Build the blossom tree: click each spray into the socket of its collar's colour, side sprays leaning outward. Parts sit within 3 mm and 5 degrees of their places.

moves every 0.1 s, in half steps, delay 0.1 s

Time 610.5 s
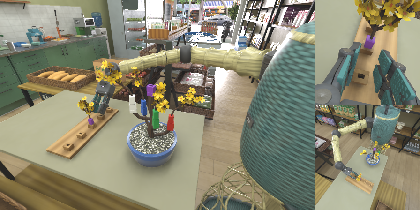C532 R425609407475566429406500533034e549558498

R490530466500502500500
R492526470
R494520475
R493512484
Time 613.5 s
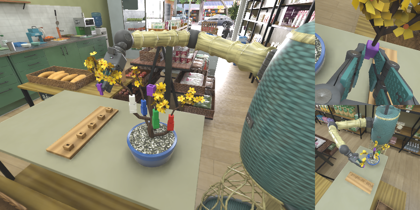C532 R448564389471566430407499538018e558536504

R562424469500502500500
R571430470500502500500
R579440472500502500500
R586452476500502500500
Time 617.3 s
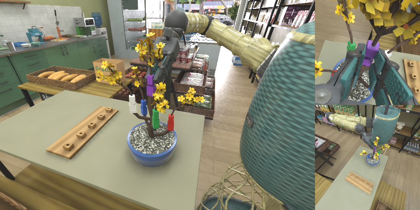C532 R498548365466566433411500545018e576517509

R498510499
R499512497
R499514497
R499520497501500498500e493514500
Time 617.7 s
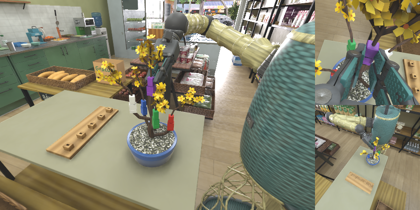C532 R498549365465565433411500545018e576518510

R498500499e498498499
hold
hold
hold
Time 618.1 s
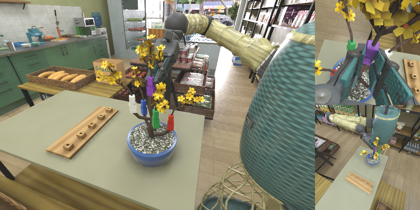C532 R498549365465565433411499545018e576518510

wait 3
R499498497
hold
hold
R499498497501500498540
R499498497501500498540
R499498497501500498540
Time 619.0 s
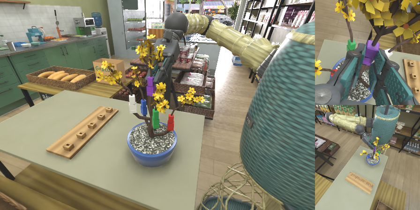C532 R498549365465565433411499545021e576518509

R498500499501500498540
R500500500501500498540
R500500500500500500540
R501498498500500500531
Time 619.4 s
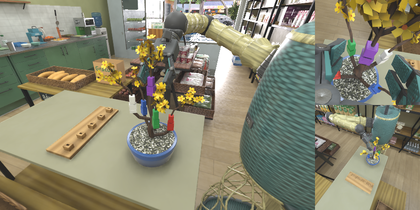C532 R498549365466566433411500545081e575517509

R501500498
hold
hold
R503492506
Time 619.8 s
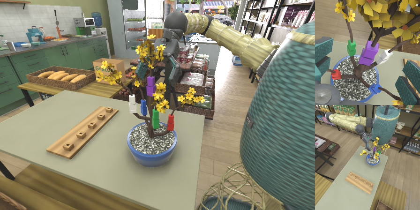C532 R498549365466566433411500545112e575517509

R511478520
R521464540
R529454557
R535452567
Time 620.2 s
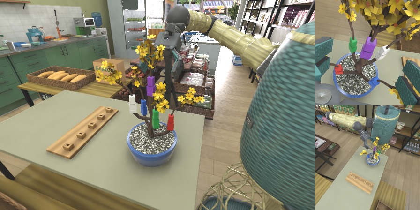C532 R501544372466566433411500545112e582518512

R537454571
R538454573
R538456573
R538458573
